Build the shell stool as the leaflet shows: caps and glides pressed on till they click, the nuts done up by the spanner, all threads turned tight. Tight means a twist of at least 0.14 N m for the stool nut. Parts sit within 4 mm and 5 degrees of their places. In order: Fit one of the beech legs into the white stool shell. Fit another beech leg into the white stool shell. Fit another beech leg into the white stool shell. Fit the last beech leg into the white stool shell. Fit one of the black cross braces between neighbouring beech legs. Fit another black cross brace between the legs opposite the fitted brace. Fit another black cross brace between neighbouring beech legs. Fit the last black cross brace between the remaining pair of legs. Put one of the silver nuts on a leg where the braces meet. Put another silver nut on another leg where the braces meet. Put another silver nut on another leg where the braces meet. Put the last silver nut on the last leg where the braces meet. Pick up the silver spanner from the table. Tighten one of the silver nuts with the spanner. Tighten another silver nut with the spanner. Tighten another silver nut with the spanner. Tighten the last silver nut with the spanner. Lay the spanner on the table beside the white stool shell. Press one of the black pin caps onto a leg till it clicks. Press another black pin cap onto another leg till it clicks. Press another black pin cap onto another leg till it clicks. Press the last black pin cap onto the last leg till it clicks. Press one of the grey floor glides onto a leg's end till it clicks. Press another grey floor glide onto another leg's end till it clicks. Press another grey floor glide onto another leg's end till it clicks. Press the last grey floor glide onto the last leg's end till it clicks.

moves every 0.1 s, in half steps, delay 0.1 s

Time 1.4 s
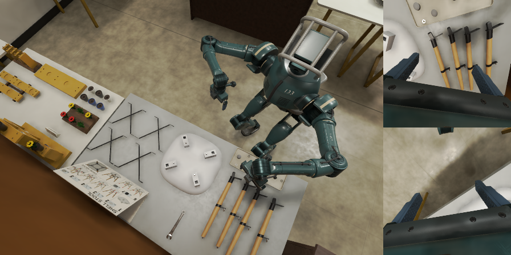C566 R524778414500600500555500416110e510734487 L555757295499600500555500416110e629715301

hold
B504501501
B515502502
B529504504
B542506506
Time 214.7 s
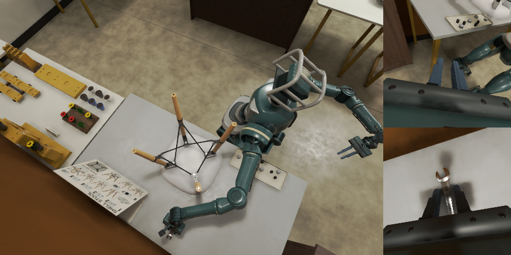C566 R454818236478591466416500554028e537754272 L690793331420548465460499591018e710776420

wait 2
R500502500
R500506500
R500510500
R500512500
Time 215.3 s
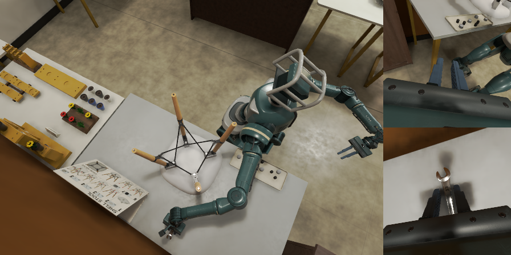C566 R454819236478591466416500554028e537754272 L691793331420548465460499591018e710776420

R500512500
R500500500
hold
hold
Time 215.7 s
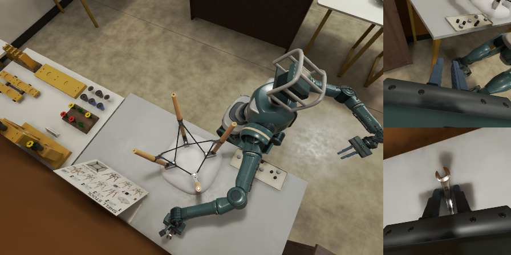C566 R453819236478591466416500554028e537754272 L690793331420548465460499591018e710776420

hold
hold
hold
R500500500500500500472
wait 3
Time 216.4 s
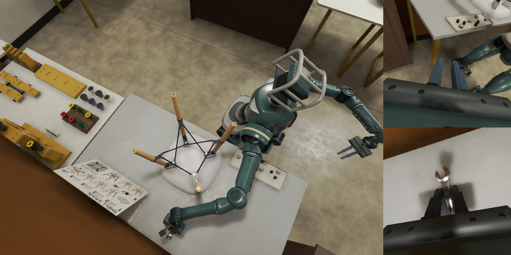C566 R454819236478591466416500554014e537754272 L691793331420548465460499591018e710776420

hold
hold
R501472502
R501440502499502503500
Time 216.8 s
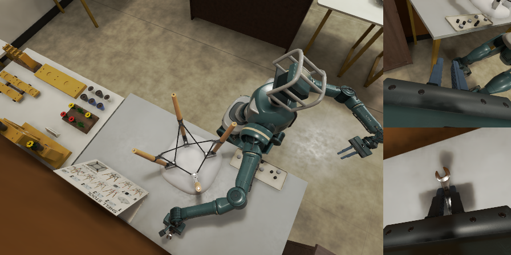C566 R454817236478591466416500554013e538753272 L690793331420548465460499591018e710776420

R498410501499502505500
R496392500500502512500
R496380500497504523500
R494376501496508533500
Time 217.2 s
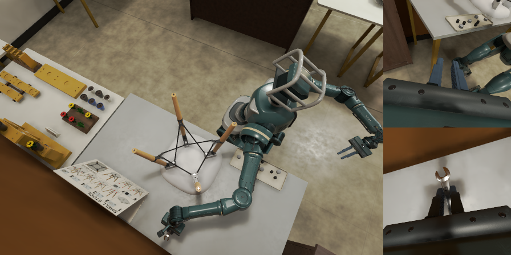C566 R453794236469588465417493556013e544750270 L690793331420548465460499591018e710776420

R493374504494510542500
R495372503494510550500
R500372504494510554500
R505372509492512558500e570522490
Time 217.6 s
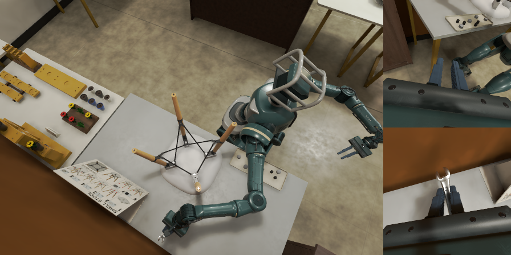C566 R452766237437569465429467563013e559748267 L690793331420548465460499591018e710776420

R511370512491512561500e562532492
R517372513493510560500
R527374515492508558500
R533374518492508558500
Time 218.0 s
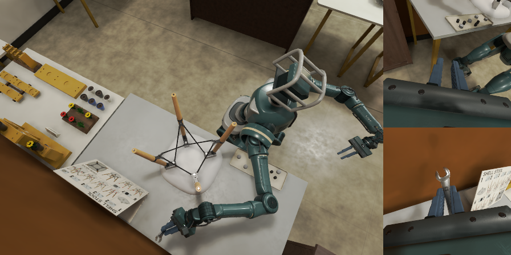C566 R457737240411532468455445570013e571756266 L690793331420548465460498591018e710776420

R541376520493506557500
R550380522491506553500
R558386524490504552500
R563388526492504551500
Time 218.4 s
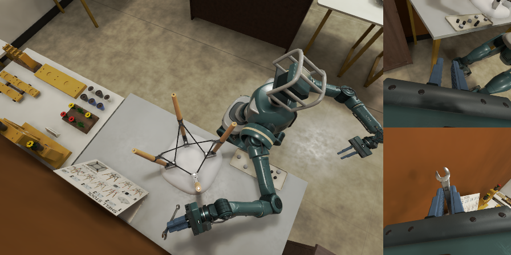C566 R468711245405491471483436575013e577764266 L691793331420548465460499591018e710776420

R570392529492504551500
R577396530491504549500
R582400531490502547500
R586406534488502548500
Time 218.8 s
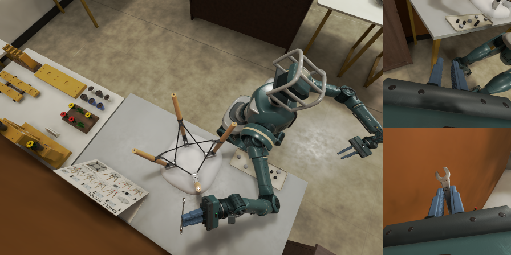C566 R485688251414455475508439579013e576773267 L691793331420548465460499591018e710776420

R592412535488502548500
R596418535487504549500
R604424537484504548500e475526505
R609432537482502549500e475522505
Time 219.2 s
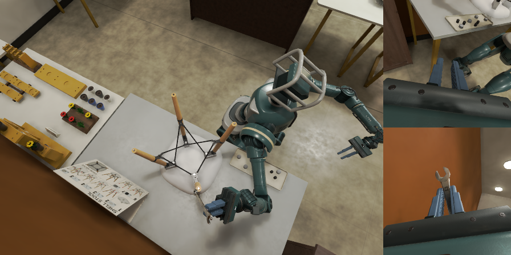C566 R507669259436425483530455584013e570780268 L690793331420548465460499591018e710776420

R612438539481502550500
R616446542478504550500
R621458541475502549500
R625466541474502552500
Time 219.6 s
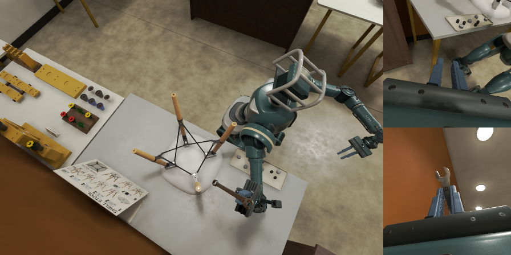C566 R533658268469405498544483588013e566784269 L691793331420548465460499591018e710776420

R626474543473502553500
R616482542474502547500
R572492525485502530500e497496499
R523498508494500510500e493500500
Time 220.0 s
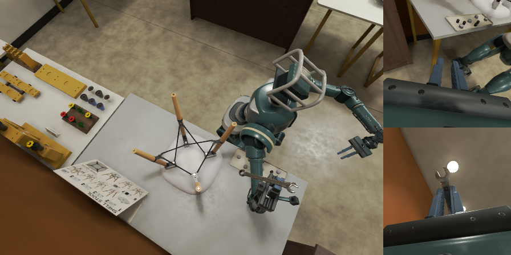C566 R557654275501401514546513588013e566783269 L691793331420548465460499591018e710776420

hold
hold
R553500520489502520500
R608502539476502542500
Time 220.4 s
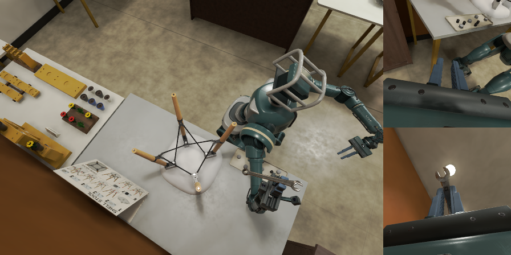C566 R561654277507402518545520587013e566783269 L690793331420548465460499591018e710776420

R628510546473500550500e486484496
R625518546473500550500e475482496
R624526547473500550500e476478495
R622534548474500547500e476474495
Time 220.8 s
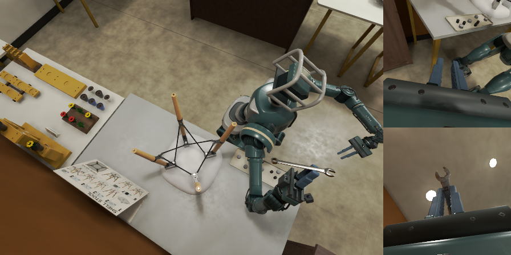C566 R589658287542417537532552580013e563779268 L690793331420548465460499591018e710776420

R617542548476500546500
R615550547479500547500
R613556548480500546500
R609562548479500544500e484466496
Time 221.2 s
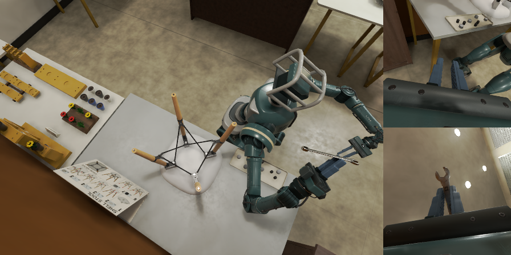C566 R615669297567444549510571569013e559773267 L690793331420548465460499591018e710776420

R603568547481502543500e486464496
R598572545482502545500e500464496
R595578545482502545500e511462496
R592584544480500546500e525464495
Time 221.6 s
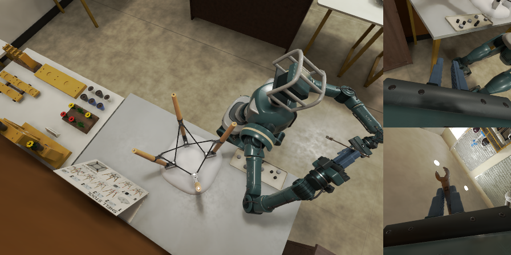C566 R637685307581476554484579559013e559765266 L690793331420548465460499591018e710776420

R587590542480500546500e536468495
R581596541480500546500e543470498 Le500498500
R575602538479500547500
R567606533478500550500 L500498500500498500510
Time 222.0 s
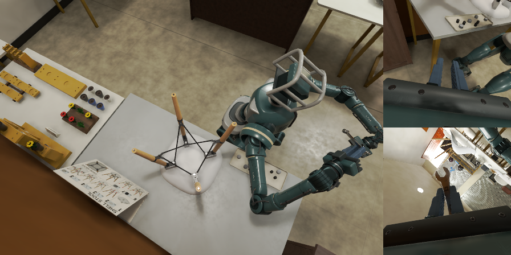C566 R655707315582514555456577546013e568758265 L690793331420548465460498591018e710776420

R561610530477500552500 L500482500503492494500
R554614526475498553500 L502462499508484486500
R546620524474496554500e563470513 L500442500512474481500
R539622519472496555500 L500432500515468478500
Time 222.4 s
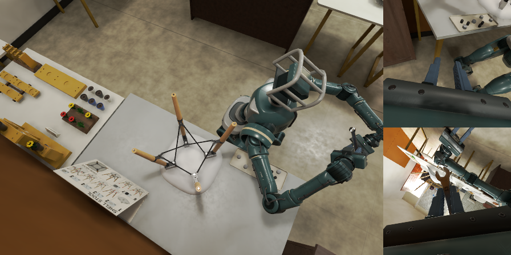C566 R667733321567555550427560532013e582753267 L690786331429557459449498586028e711770424

R531622514470498556500 L499420503515462478500
R525620511470498556500 L498416504516458479500
R518612508473496553500 L494414506515454482500
R514602504475498549500 L492412509513452483500
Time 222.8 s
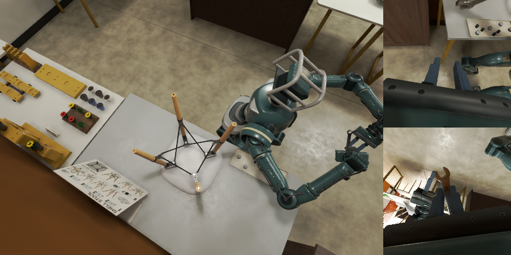C566 R673759324535587535407529520013e597749272 L690768332454572448424499565028e712754431

R508582502478498542500e553490527 L490414515513450483500
R505558501483498531500 L484422521514450485500
R503530501491500517500 L465446532514454488500
L448472539512460489500
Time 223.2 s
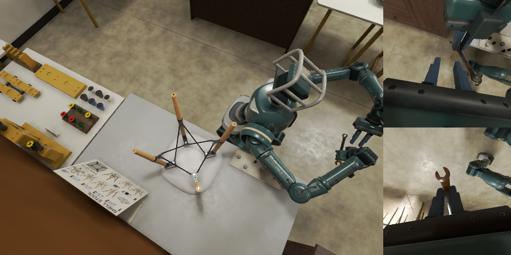C566 R674772324512596524402508517013e607748277 L685752337483581444406504534028e709736435

L445498534510468490500
L451520519508478493500
R500500500 L470536496e494486490
L489540481503498501500
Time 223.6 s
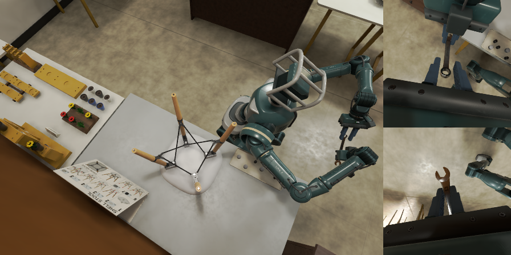C566 R674772324512596524402508517013e607748277 L675755341497584446402508518028e706729435

L498526485
L500508496500500500500
L500500500
hold
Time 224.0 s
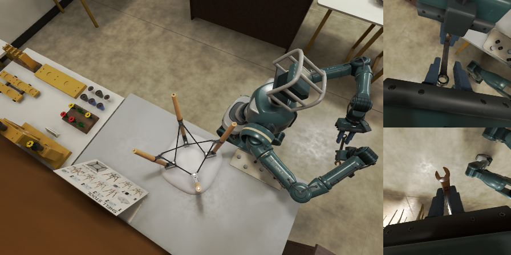C566 R674773324512596524402508517013e607748277 L675758339497585447402508517028e707730434

hold
hold
L504510491504498500500
L506522483508496498500
L505536476508496498500
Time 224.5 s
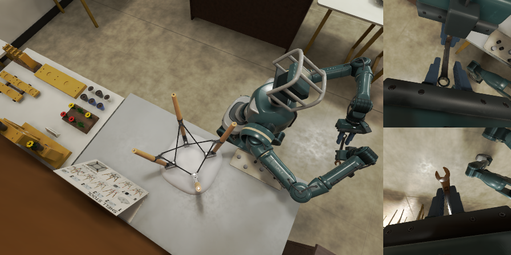C566 R674773324512596524402508517013e607748277 L675760337499586449402508516028e707730431

L505540476505496497500
L502534480
L500522488
L500510496
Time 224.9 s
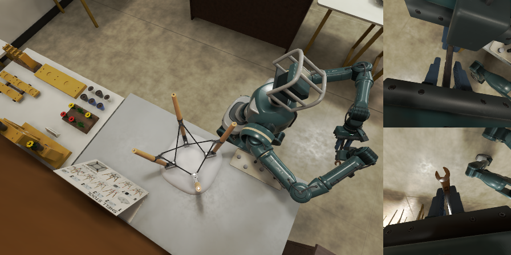C566 R674773323512597523402508517013e607748277 L676767333501587451401509515028e707731426

hold
L499504498500500500472
hold
L499504498
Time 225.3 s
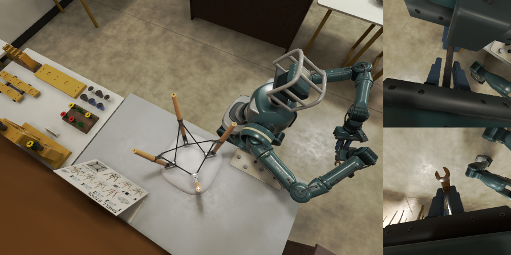C566 R674773323512597523402508517013e607748277 L676767333501587451402509515016e707732426

hold
hold
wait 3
R502502499500500500514
R502506496
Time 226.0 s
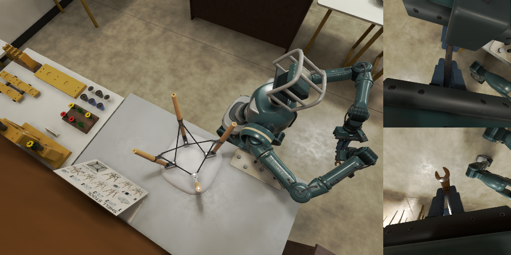C566 R674773323512597523402508517013e607748277 L676767333500587451402509515013e707732426

R502508496
hold
hold
hold
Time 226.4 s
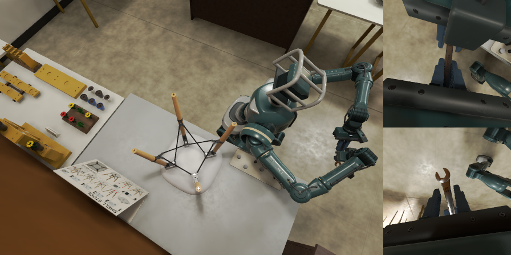C566 R674774323512597523402508517027e607749277 L676768332501587451402509515013e707732426

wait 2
R498476492 L520514507495486507500
R493452488500502500500 L541528516492472514500
R485442490501510502500 L560540523487460521500
R473450490505520504500 L572548528484450525500
